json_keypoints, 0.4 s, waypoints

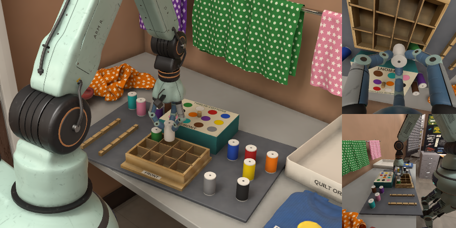R 409 83 892, 1 1 -100, 10 99 1, 27, tips 0 -22 146, 19 11 146, -18 11 146. Base. Camera -447 -712 1603, 64 59 -50, 68 -74 0
{"arm": {"points": [407.7, 82.5, 1011.5, 406.8, 59.9, 891.4, 411.7, 106.7, 891.7], "thumb": [0.0, -21.7, 146.1], "index": [18.9, 10.6, 146.0], "middle": [-18.3, 10.6, 146.2]}, "base": [0.0, 0.0, 0.000]}

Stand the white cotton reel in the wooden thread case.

{"arm": {"points": [407.8, 82.5, 996.0, 407.6, 67.2, 875.9, 410.9, 99.4, 876.2], "thumb": [0.0, -14.6, 143.1], "index": [7.9, 4.6, 141.0], "middle": [-7.3, 4.7, 141.2]}}
